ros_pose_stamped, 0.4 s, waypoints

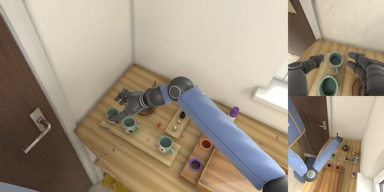R 566 320 108, -22 68 -70, 95 32 1, 70, tips 0 -47 177, 15 46 178, -15 46 178. Camera 187 -120 971, 48 36 -80, 62 -78 2
pose: {position: {x: 0.5655, y: 0.3204, z: 0.1084}, orientation: {x: -0.538, y: -0.749, z: -0.227, w: 0.311}}
gripper: {position: 0.0704}
thumb: {thumb_x: 0.0000, thumb_y: -0.0474, thumb_z: 0.1765}
index: {index_x: 0.0152, index_y: 0.0456, index_z: 0.1779}
middle: {middle_x: -0.0152, middle_y: 0.0456, middle_z: 0.1780}

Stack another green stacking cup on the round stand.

pose: {position: {x: 0.5623, y: 0.3317, z: 0.0771}, orientation: {x: -0.543, y: -0.746, z: -0.230, w: 0.311}}
gripper: {position: 0.0712}
thumb: {thumb_x: 0.0000, thumb_y: -0.0476, thumb_z: 0.1765}
index: {index_x: 0.0152, index_y: 0.0459, index_z: 0.1780}
middle: {middle_x: -0.0152, middle_y: 0.0468, middle_z: 0.1780}
